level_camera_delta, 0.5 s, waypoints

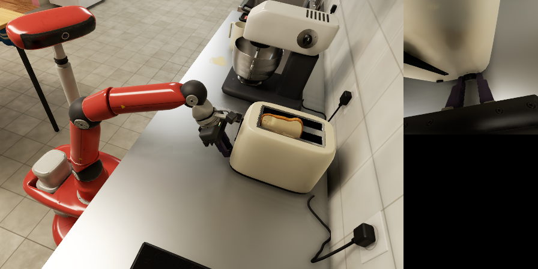R 148 597 511, 56 81 -18, -32 1 -95, 24. Camera 1538, 8 72 69, 99 -11 0

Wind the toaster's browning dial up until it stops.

R499502498566500477495
